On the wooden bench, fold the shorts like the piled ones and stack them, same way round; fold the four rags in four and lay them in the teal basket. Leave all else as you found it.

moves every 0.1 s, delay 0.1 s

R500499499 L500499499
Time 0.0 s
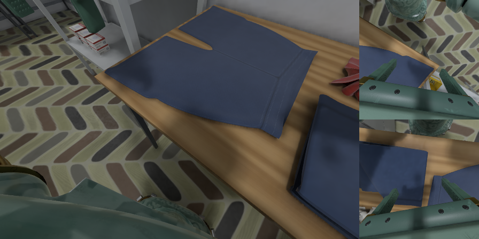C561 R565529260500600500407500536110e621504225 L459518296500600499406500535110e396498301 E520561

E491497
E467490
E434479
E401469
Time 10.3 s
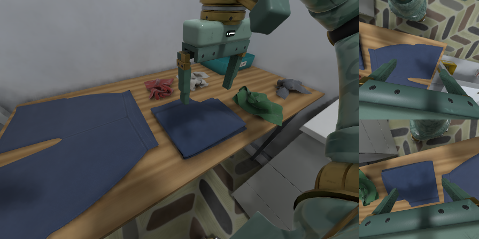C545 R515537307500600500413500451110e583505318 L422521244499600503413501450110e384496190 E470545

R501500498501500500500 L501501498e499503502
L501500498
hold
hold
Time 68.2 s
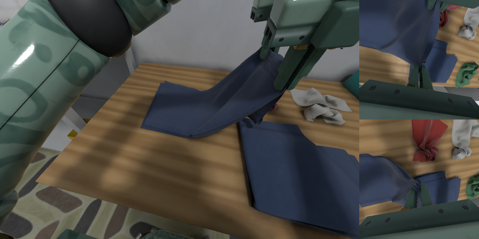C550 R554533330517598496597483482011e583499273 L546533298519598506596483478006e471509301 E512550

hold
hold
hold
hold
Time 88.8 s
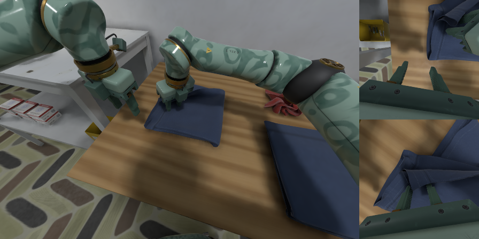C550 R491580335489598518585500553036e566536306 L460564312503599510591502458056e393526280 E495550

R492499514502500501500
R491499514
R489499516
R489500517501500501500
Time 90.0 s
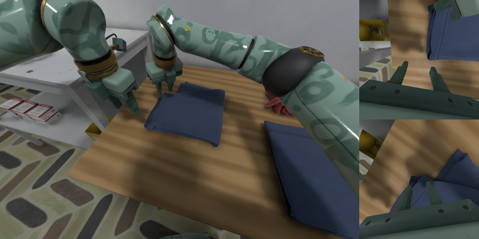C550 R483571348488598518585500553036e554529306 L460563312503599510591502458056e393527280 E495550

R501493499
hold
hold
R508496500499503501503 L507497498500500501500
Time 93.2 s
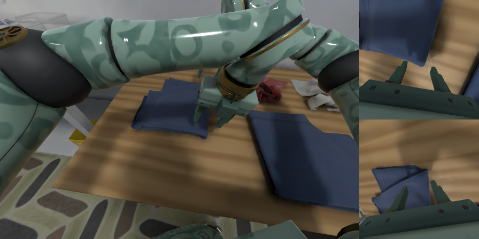C552 R524568359482598509598519491058e588534310 L516568302482598509597519487059e455521285 E487552

hold
hold
hold
hold
R499505498 L498506500
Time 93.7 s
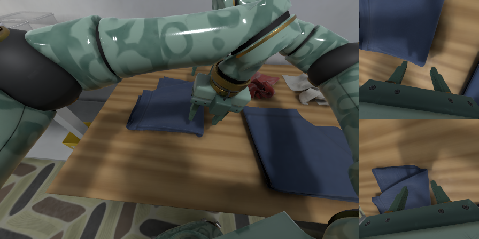C552 R520568360482598508598519494058e585534313 L514568303482598509598519490059e454521284 E485552

R497512496500500499503 L497513501500500500503
R496518495 L496518502500500499500
R496520495 L496521502
R497518496 L497519501500500499500
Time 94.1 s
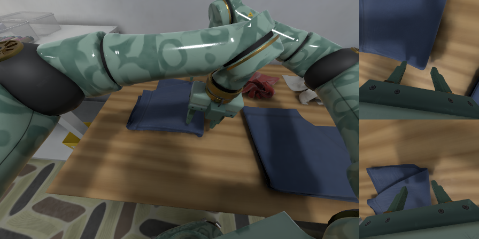C552 R519574359483598508598518494061e585537313 L513574303483598509598518490062e452524285 E485552

R499515498500500499500 L498515500
R500512499 L499512500
R500509499 L500510500
R500507499 L500508499
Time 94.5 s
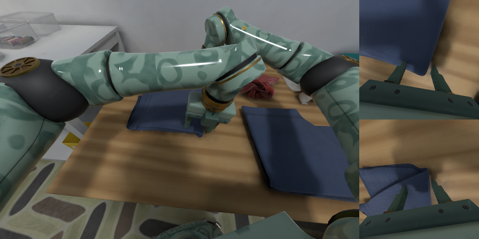C552 R518581358484598508598517493061e586541312 L512582304483598509598518490062e451530286 E485552

R500506499 L500506499
hold
R500501500
L500500499
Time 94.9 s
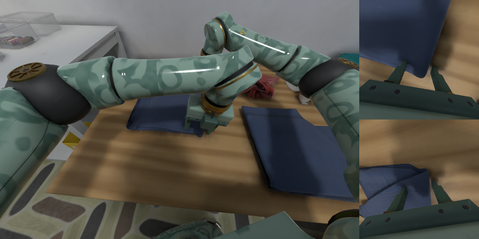C552 R518583358484598508598517493061e586542312 L512583304483598509598518490062e450531286 E485552

hold
L500500500
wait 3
L500500500
L500500501
hold
hold
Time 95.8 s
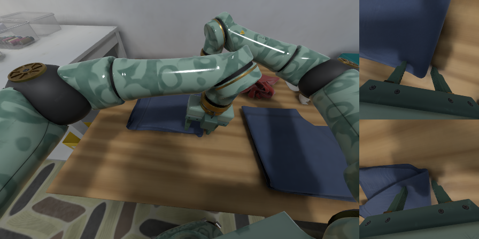C552 R518583358484598508598517493061e586542312 L512584304483598509598518489062e450531286 E485552

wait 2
R499501500500500500497 L499501500500499499496
R498501500500500500493 L498502500500499499492
R497501500 L497501500500500500500
R497501499501500501496 L497501500500500501496
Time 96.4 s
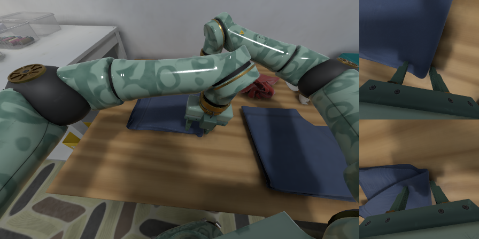C552 R518583358484598508598517493054e585542313 L512584304484598508598517490054e450532286 E485552

R496501500 L497501500500500502500
R497501500500500502495 L497501500500500502496
R496501500 L496501500500500502500
R497501500500499502496 L496501500501500502495
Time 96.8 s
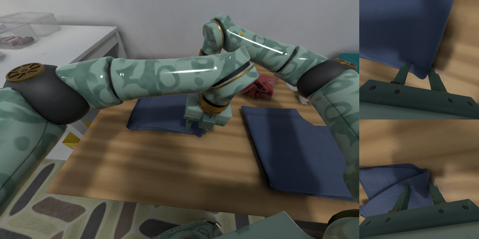C552 R517583358483598509598518493046e585542313 L511584304483598508598518490047e450531286 E485552

R496501500501499503500 L496501500501500503500
R497501500501500503496 L497501500500500504496
R497501500500500503500 L496501500500500504500
R497501500500500503495 L496501500501500503495
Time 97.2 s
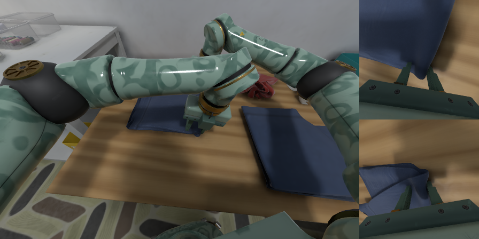C552 R516583358479597509598521494039e585544312 L510584304479597509597522490039e450530286 E485552

R496501500500500504500 L496502500501500504500
R496501500500500504496 L497501500500500504496
R496502500501500504500 L496502500500500505500
R496501500501500505495 L496502501501500505495
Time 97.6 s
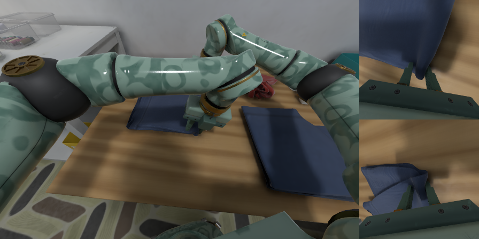C552 R515583358475596509596526494031e586545312 L509584304475596509596526490031e452529286 E485552

R496502500501499506500 L495502501501500506500
R496502501501500505495 L495502501500499506495
R496502501500500505500 L495503501500499505500
R496502500500500504496 L495503501501500504496
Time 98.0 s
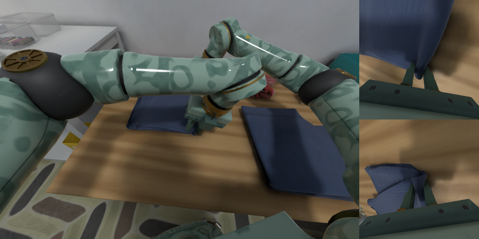C552 R514583359468594510594533494022e588547311 L508584305468594510594533491023e455526285 E485552

R496503500500500503500 L495503501501500504500
R496503500500500502494 L495504500500500503494
R495503500500500502500 L495504501500500503500
R496503501501500502500 L495504500
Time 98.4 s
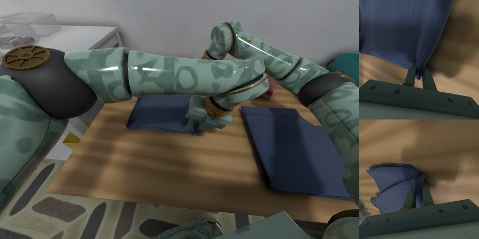C552 R513583359464593510593537494015e589549310 L507584305464593510593537491017e456525285 E485552

L495504501500500502500
hold
hold
R498503500500500500494 L495504501500500501493
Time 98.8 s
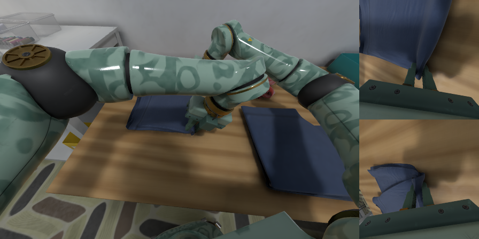C552 R512583359462592511592539495015e589550310 L507584305463592510592538491017e457525284 E485552

hold
R498504500500500500495
hold
L497504500500500501494
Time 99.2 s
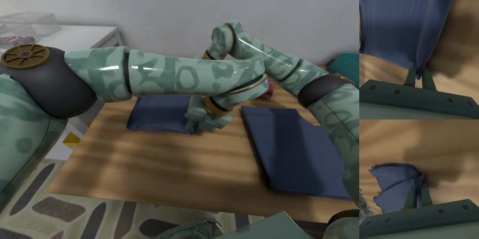C552 R512583359461592511592539495011e589550310 L506584305463592510592538491015e457525284 E485552

hold
R500504500499500499496
hold
L498503500500500500495
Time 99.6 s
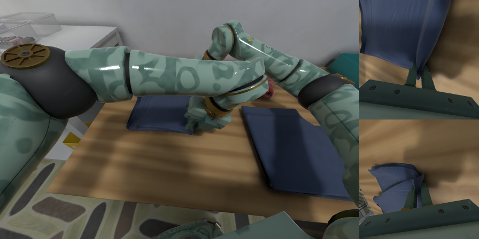C552 R512583359461591511592540495011e589550310 L506584305462592511592539491013e457525284 E485552

hold
R499500501 L499500500
R498495501 L498495500
R498489501500500499492 L497488500500500499492
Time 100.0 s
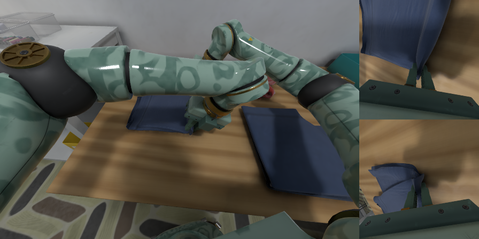C552 R512582359461592510592540494011e589549310 L506583305461592511591540491011e457524284 E485552

R498482500 L497482500500500499496
R498478500501500499497 L498479499
R498477500500500498500 L498478499499500499500e494489498
R497478500500500498497 L497478499499500498497
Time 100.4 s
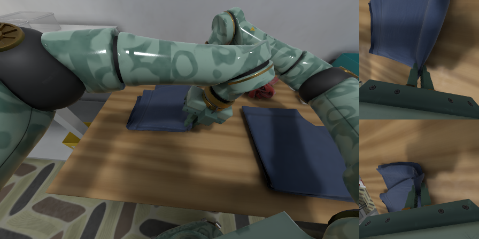C552 R511575358462592510592538495009e588545311 L505576305462592511592539491009e455519283 E485552

R497477501 L497478500500499498497
R498478500500500499500 L498477499500500499497
R499478500500500498500 L499477500500500499497
R498478500 L499477500500500499497
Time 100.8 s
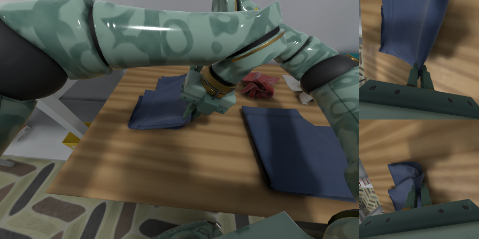C552 R510566359464593510593536495009e585539313 L504567305465593510593536491009e453514282 E485552

R499479500500501499500 L498478499500500499497
R500482500500500499500 L499481499500500499497
R499486500500500499500 L500486499
R499493499 L500493499
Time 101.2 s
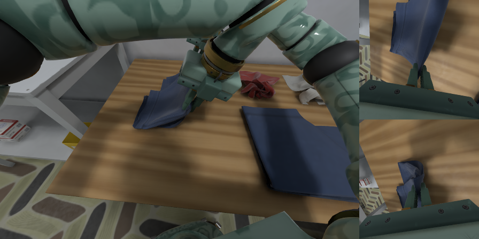C552 R509557359466594510594535495009e583533314 L503557305466594510593535491008e452508280 E485552

hold
L500499499
hold
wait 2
R500496500501500500500 L499496499
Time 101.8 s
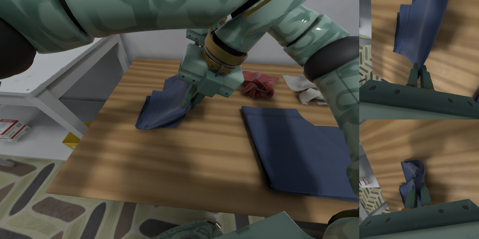C552 R509556359467594510594534494009e582532314 L503556305466594510593535491008e452506280 E485552

R499491500501500499500 L498491500501500499500
R497486500502500499500 L498486500
R496484500503501499500 L497484499501500499500
R496482500503501499500 L496482499501500498500
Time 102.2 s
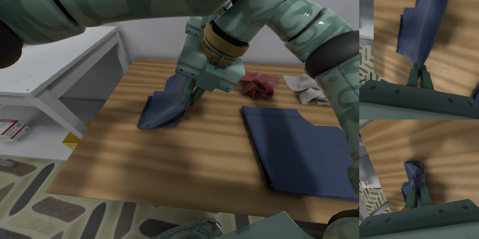C552 R508552359467594511594533495009e581529314 L502552305467594511594534491008e452504279 E485552

R496481500502500498500 L496482499
R496482500502500498500 L496482499501500499500
R497483500503501499500 L497483500501500499500
R498486500502501499500 L497486500501500499500
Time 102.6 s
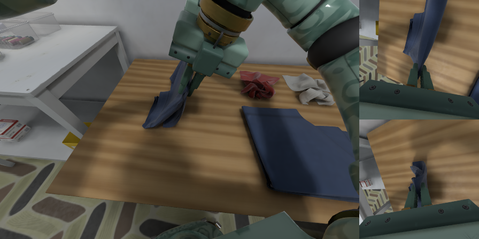C552 R506543359470594515595531495009e577523314 L501543305470594512594532491008e449498276 E485552

R498490500 L498490499
R499494500501500500500 L499494499
hold
hold
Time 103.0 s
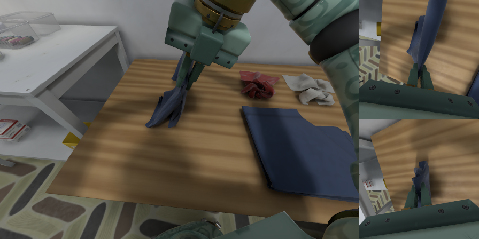C552 R506541359470594516595531495009e576521314 L500541305470595513595531491008e449497275 E485552

R500499499
hold
R500495499 L501496498
R500487498501500500500e499487496 L501489497501500500500e501485492
R501479497e499476491 L500480497e503472486
R501472496e498468489 L500473496e504466482
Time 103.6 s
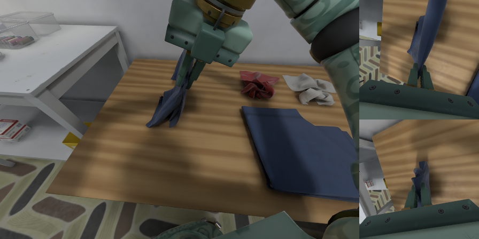C552 R506540359470594516595531495009e576520313 L500540305470594513595531491008e449495274 E485552

R501474498e497470490 L501474497e505469484
R500476501e496472490 L500476500e506471485
R500477501e496473491 L500477500e505473487
R500479499e496476491 L500479498e504477489
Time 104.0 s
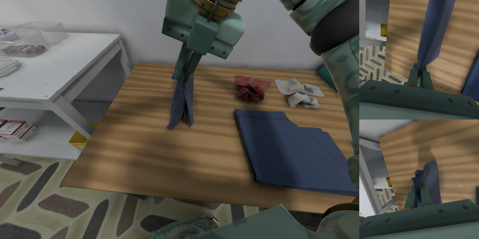C552 R505538364470594517595531496009e573516314 L498539311470594513595531492008e450491272 E485552

R500479499e496476491 L500479499e505477489
R501481500e496477492 L500480500e505478490
R500481500e495476492 L500480500e505478490
R500481501e494476492 L500481500e505478490
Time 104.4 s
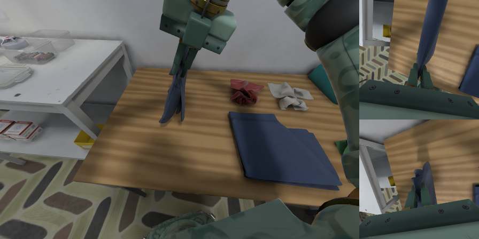C552 R503539369470594516595531496009e570515316 L497539316470594513595531492008e451490273 E485552

R500483501e494477492 L500483500e505479491
R500489501e496482494 L500488500e504483494
R500497501e497491497 Le502491497
L499499501
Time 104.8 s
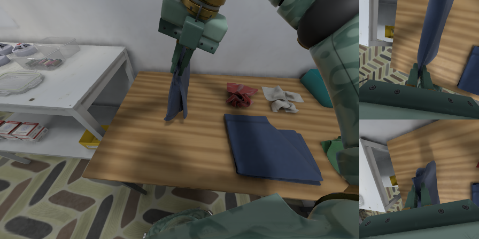C552 R502541375470594516595531496009e566515317 L496542321470594513595531492008e452491274 E485552

hold
L500498499500500500500
hold
hold
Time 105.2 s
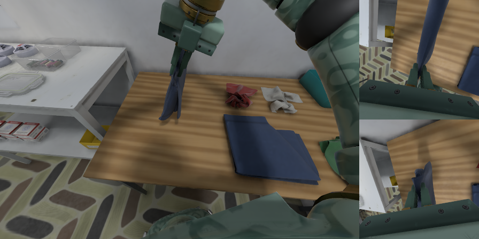C552 R502543375470594517595531496009e566515317 L496543322470594513595531492008e452491274 E485552

hold
hold
hold
hold
